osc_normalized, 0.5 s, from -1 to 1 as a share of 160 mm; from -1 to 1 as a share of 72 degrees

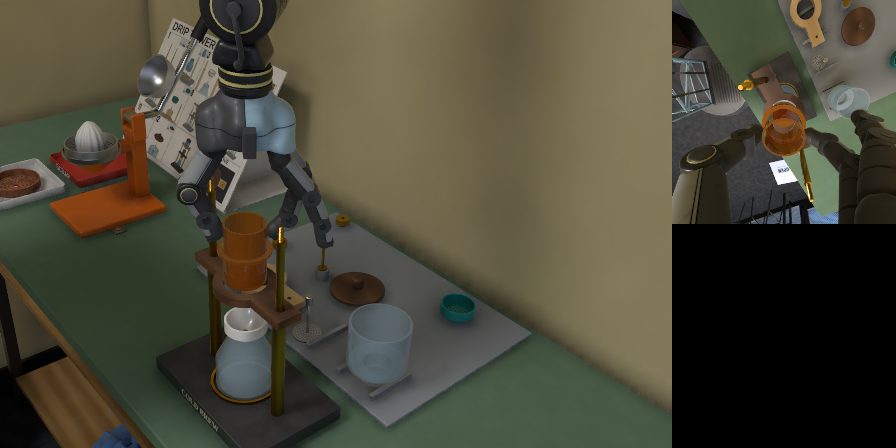R 554 -2 283, -1 1 -100, 100 -6 -1, 50, tips 0 -38 175, 30 96 176, 0 35 178, -30 94 176. Base. Camera 448 -808 771, 23 83 -51, 97 -23 6

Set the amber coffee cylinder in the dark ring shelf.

[-0.002, -0.002, -0.040, 0.000, 0.000, 0.000, 0.53, 0.000, 0.000, 0.000, 0.000, 0.000, 0.000, 0.000, 0.000, 0.000, 0.000, 0.000, 0.000, 0.000, 0.000, 0.000]
